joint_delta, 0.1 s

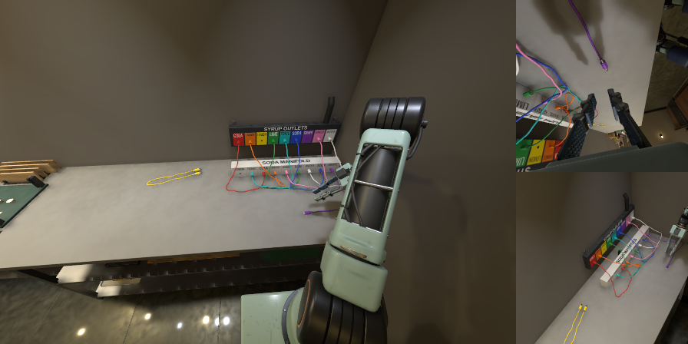R joints 27 51 -18 90 48 74 -154, 479 -180 136, 10 61 -78, -99 13 -3, 29. Torso joints 415. Base. Head -4 44. Camera 2 130 756, 72 -5 -69, -7 -100 0

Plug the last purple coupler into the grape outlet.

R495552513466461511460500 B500500500 E501501
